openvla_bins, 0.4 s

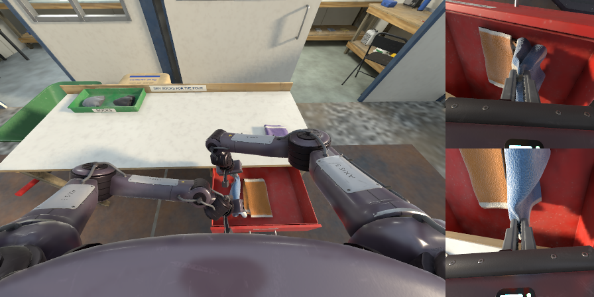R 61 134 755, 33 47 82, -94 20 26, 4. L 62 265 663, 40 36 84, -91 25 33, 10. Base. Head 0 54. Camera 1507, 0 -58 -81

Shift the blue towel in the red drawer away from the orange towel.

119 117 113 128 127 128 0 118 118 113 128 129 128 13 128 128 128 128 128
